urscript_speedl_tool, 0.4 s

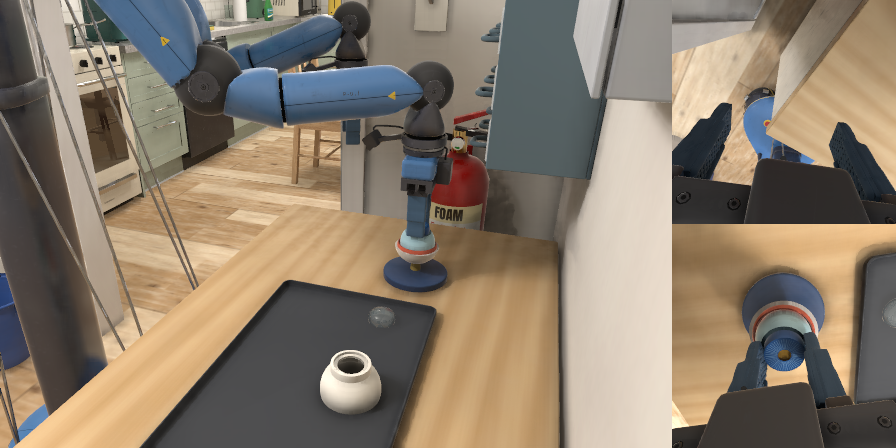R 135 372 804, 0 100 0, -31 0 -95, 37. L 31 304 1127, 0 100 0, 6 0 -100, 94. Base. Camera 473, 0 42 91, 100 0 0

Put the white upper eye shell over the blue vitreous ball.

speedl(in_tool([0.001, 0.000, 0.001, 0.00, 0.00, 0.00]), a=5) # right
rq_move(119) # right
speedl(in_tool([0.000, 0.000, 0.000, 0.00, 0.00, 0.00]), a=5) # left
rq_move(0) # left
set_base([0.000, 0.000, 0.000])
